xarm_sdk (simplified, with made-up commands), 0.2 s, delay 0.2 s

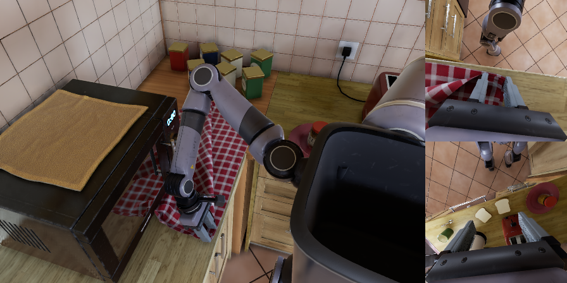R 374 -124 401, 0 0 -100, 0 100 0, 94. L -55 411 18, 4 -36 -93, -99 -11 0, 36. Camera -461 181 844, 64 33 -69, 44 -90 -2
right.set_servo_cartesian([373.7, -124.3, 401.4, 180.0, 0.0, -180.0])
right.set_gripper_position(850)
left.set_servo_cartesian([-55.0, 410.6, 18.4, 180.0, -21.3, -83.9])
left.set_gripper_position(324)

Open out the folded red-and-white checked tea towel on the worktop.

right.set_servo_cartesian([373.7, -124.0, 401.3, 180.0, 0.0, -180.0])
left.set_servo_cartesian([-54.1, 410.4, 17.2, 180.0, -21.5, -83.9])
left.set_gripper_position(233)
